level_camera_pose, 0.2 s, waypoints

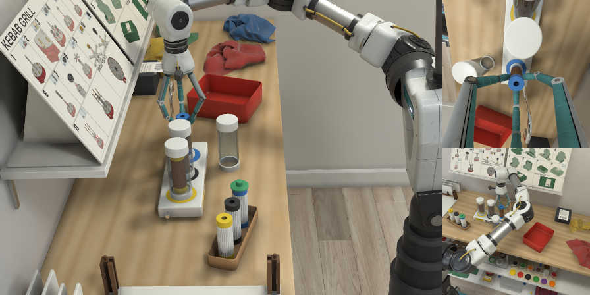R -146 888 1515, 0 100 0, -91 0 42, 31, tips 0 -22 199, 19 11 199, -19 11 199. Base. Camera 1042, -3 54 84, 100 5 0
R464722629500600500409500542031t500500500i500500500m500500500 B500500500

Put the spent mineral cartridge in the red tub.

R464721629500600500409500542016t500507498i489494497m511494497
